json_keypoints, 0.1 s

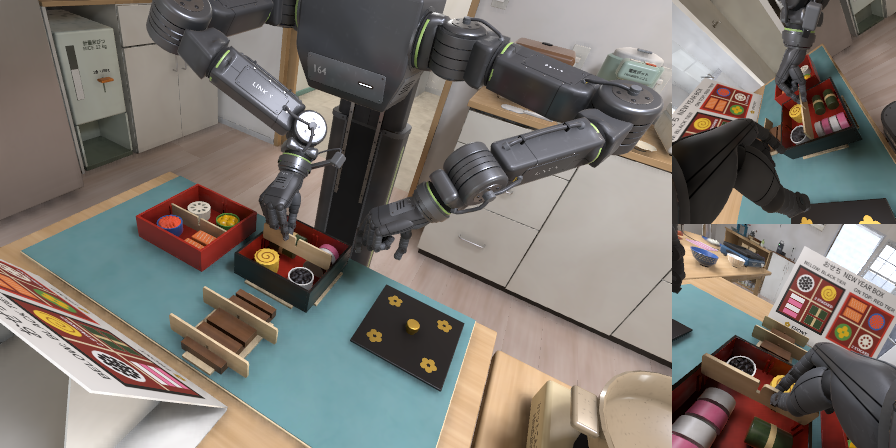R 419 79 813, 9 27 -96, 100 -7 7, 0, tips 13 33 105, 14 45 106, 6 37 56, -8 35 49, -18 34 45. L 418 260 871, 0 0 -100, -43 90 0, 37, tips 13 -5 105, 12 -73 105, 5 -36 62, -8 -34 55, -18 -33 50. Base. Camera 927 381 1281, -75 -31 -59, -48 86 17
{"right": {"points": [408.8, 47.2, 928.0, 409.3, 79.7, 812.1, 429.2, 78.3, 813.5], "thumb": [12.5, 33.1, 104.7], "index": [13.6, 45.1, 106.0], "middle": [5.6, 37.3, 56.0], "ring": [-8.2, 35.4, 49.3], "little": [-18.0, 34.0, 45.0]}, "left": {"points": [417.6, 259.4, 991.3, 405.6, 285.1, 871.3, 429.9, 233.9, 871.3], "thumb": [12.9, -5.4, 104.8], "index": [12.4, -72.9, 105.4], "middle": [5.3, -36.4, 62.1], "ring": [-8.0, -33.6, 55.5], "little": [-17.6, -33.0, 49.5]}, "base": [0.0, 0.0, 0.000]}

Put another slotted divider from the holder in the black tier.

{"right": {"points": [409.1, 47.2, 922.8, 409.6, 79.7, 806.8, 429.5, 78.3, 808.3], "thumb": [14.9, 41.8, 101.9], "index": [15.2, 36.5, 103.2], "middle": [5.6, 36.8, 56.2], "ring": [-8.3, 35.5, 49.1], "little": [-17.6, 33.4, 45.3]}, "left": {"points": [417.6, 259.2, 991.3, 405.7, 284.8, 871.3, 429.9, 233.7, 871.4], "thumb": [13.0, -5.5, 104.8], "index": [12.4, -73.1, 105.4], "middle": [5.3, -36.4, 62.2], "ring": [-8.1, -33.6, 55.4], "little": [-17.4, -33.0, 49.6]}}
